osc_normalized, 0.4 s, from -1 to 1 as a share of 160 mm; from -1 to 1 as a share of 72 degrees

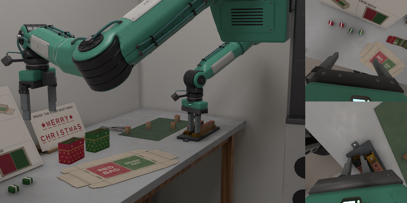R 316 -347 44, 0 0 -100, 84 -54 0, 27. L 593 303 234, 0 0 -100, 0 -100 0, 110. Base. Camera -117 1284 486, 35 -92 -19, -94 -35 -1

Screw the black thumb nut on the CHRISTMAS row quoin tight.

[-0.044, 0.004, 0.002, -0.002, 0.000, 0.660, 0.50, 0.000, 0.000, 0.000, 0.000, 0.000, 0.000, -1.00, 0.000, 0.000, 0.000]
